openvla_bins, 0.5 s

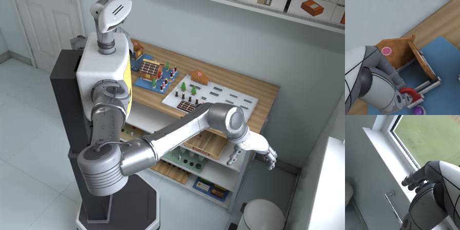R 245 146 975, -4 72 69, 100 1 5, 104, tips 9 -10 133, 25 112 135, 7 113 135, -11 113 131. L -323 -444 2200, -1 69 73, -45 65 -61, 0, tips 17 -40 134, 18 -58 136, 7 -49 67, -11 -46 60. Base. Camera 1265, 4 -72 -69

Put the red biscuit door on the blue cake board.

128 128 128 128 128 128 255 128 128 128 128 128 128 128 128 128 128 128 128 128 131 131 128 128 128 0 127 138 131 126 117 131 128 128 128 128 128 128 128 128 128
